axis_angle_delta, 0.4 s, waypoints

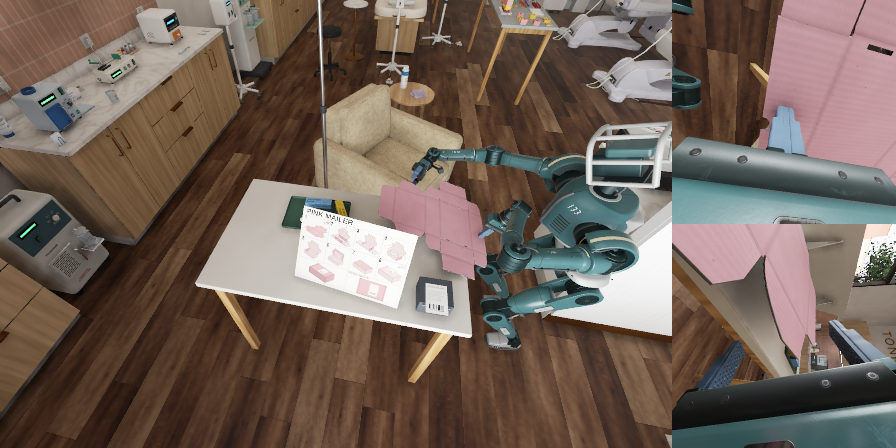R 685 -184 923, 43 87 -22, -2 25 97, 110. L 348 7 837, 41 0 -91, 91 -1 41, 0. Base. Camera 826 972 1929, 13 -63 -76, -98 -20 0

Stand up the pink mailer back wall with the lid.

right position: 0.0 5.8 -0.1; rotation: -0.25 0.85 -0.47 0.1
left position: 0.0 0.0 0.0
base: 0.0 0.0 0.0
